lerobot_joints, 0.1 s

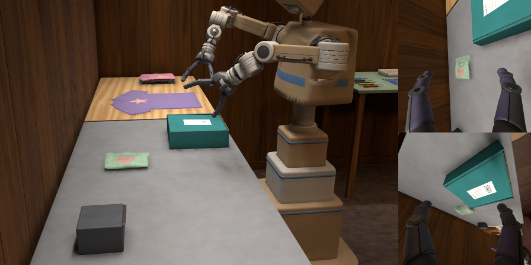R joints 112 31 -98 107 -59 0 28, 473 -98 221, 37 40 -84, -77 63 -4, 126, tips 0 -74 146, 0 74 146. L joints 111 71 -106 112 -38 0 120, 512 306 237, 64 -45 -62, -69 2 -73, 126, tips 0 74 146, 0 -74 147. Torso joints 461. Base. Camera 731 1834 628, -13 -94 -32, -99 13 0
{"right_j1.pos": 111.6, "right_j2.pos": 30.7, "right_j3.pos": -98.0, "right_j4.pos": 106.9, "right_j5.pos": -58.6, "right_j6.pos": -0.4, "right_j7.pos": 28.2, "right_grip.pos": 100, "right_thumb_x.pos": 0.0, "right_thumb_y.pos": -74.4, "right_thumb_z.pos": 145.9, "right_index_x.pos": 0.0, "right_index_y.pos": 74.1, "right_index_z.pos": 146.3, "left_j1.pos": 111.4, "left_j2.pos": 71.3, "left_j3.pos": -106.4, "left_j4.pos": 112.2, "left_j5.pos": -38.2, "left_j6.pos": -0.2, "left_j7.pos": 120.2, "left_grip.pos": 100, "left_thumb_x.pos": 0.0, "left_thumb_y.pos": 74.1, "left_thumb_z.pos": 146.4, "left_index_x.pos": 0.0, "left_index_y.pos": -74.0, "left_index_z.pos": 146.8, "t1.pos": 460.9, "forward.pos": 0.0, "left.pos": 0.0, "turn_left.pos": 0.0}

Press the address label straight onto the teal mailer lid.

{"right_j1.pos": 112.9, "right_j2.pos": 33.6, "right_j3.pos": -97.6, "right_j4.pos": 106.3, "right_j5.pos": -59.6, "right_j6.pos": 2.4, "right_j7.pos": 25.6, "right_grip.pos": 100, "right_thumb_x.pos": 0.0, "right_thumb_y.pos": -74.6, "right_thumb_z.pos": 145.8, "right_index_x.pos": 0.0, "right_index_y.pos": 74.5, "right_index_z.pos": 146.0, "left_j1.pos": 111.6, "left_j2.pos": 71.8, "left_j3.pos": -106.2, "left_j4.pos": 110.9, "left_j5.pos": -38.7, "left_j6.pos": 1.3, "left_j7.pos": 119.2, "left_grip.pos": 100, "left_thumb_x.pos": 0.0, "left_thumb_y.pos": 74.2, "left_thumb_z.pos": 146.4, "left_index_x.pos": 0.0, "left_index_y.pos": -73.9, "left_index_z.pos": 146.8, "t1.pos": 460.9, "forward.pos": 0.0, "left.pos": 0.0, "turn_left.pos": 0.0}
